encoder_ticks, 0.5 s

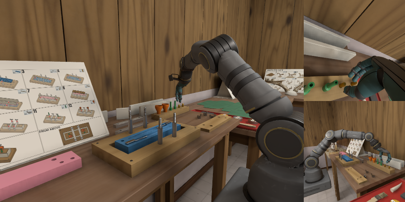R joints 2 39 -47 72 29 44 -2, 551 -311 70, 0 0 -100, 71 -70 0, 19, tips 12 24 105, 21 55 105, 6 55 105. Torso joints 416. Base. Camera 31 473 238, 67 -72 -18, -74 -68 -1
2070,2487,1515,2862,2378,2547,2020,19,12,24,105,21,55,105,6,55,105,416,0,0,2048

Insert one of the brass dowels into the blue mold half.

2072,2501,1532,2894,2388,2506,2011,19,13,23,104,21,55,105,6,55,105,416,0,0,2048
